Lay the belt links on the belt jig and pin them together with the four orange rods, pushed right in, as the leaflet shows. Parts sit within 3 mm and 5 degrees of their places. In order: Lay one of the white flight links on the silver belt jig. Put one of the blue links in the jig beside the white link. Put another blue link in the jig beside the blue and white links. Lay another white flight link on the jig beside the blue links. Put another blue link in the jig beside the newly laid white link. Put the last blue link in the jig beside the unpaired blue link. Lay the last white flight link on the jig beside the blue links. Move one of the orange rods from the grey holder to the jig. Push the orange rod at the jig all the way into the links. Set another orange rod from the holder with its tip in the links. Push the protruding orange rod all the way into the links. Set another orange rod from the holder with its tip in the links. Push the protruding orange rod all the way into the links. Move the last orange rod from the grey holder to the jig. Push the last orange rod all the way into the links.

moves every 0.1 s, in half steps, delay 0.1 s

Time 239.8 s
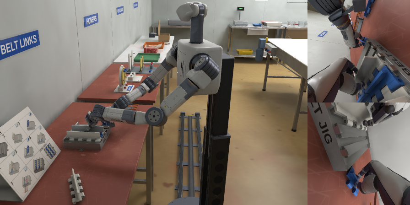C521 R424705691489582556402499482000t515538624i516558626m506544569r490540561l478540555e494656741 L404694645440579513490508401009t515470624i515436626m507457572r490459563l478460557e504651590

Lr500500502
L499498502r500500502
L499482502l500501501
L500466500r500501501
L500472500e494488475
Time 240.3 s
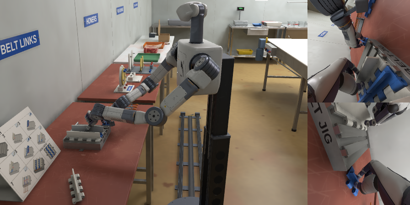C521 R424705691489582556402499482000t515538624i516558626m506544569r490541561l478540555e494656741 L404690645440579513490508401009t515470624i515436626m506457574r490459566l478461559e504651589

Ll501500501e487476463
Le484468456
Le483462458
Le482460464
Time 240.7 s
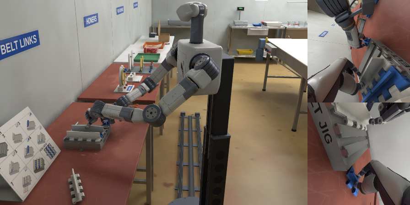C521 R424705691489582556402499482000t515538624i516558626m506544568r490541561l478540555e494656741 L404689645440579512490508401009t515470624i515436626m506457574r490460566l479461560e501644581

Le482460469
Le480458472
Le480456477
Le480456481
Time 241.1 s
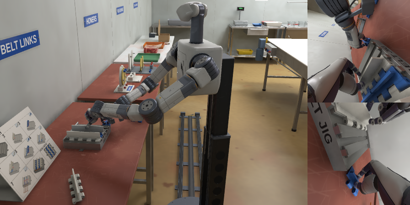C521 R424705691489582556402499482000t516538624i516558626m506544568r490541561l478540555e494656741 L404689645440579512490508401009t515470624i515436626m506457574r490460566l479461560e496635575

Le480456486
Le483458489
Le483458494
Le484460497
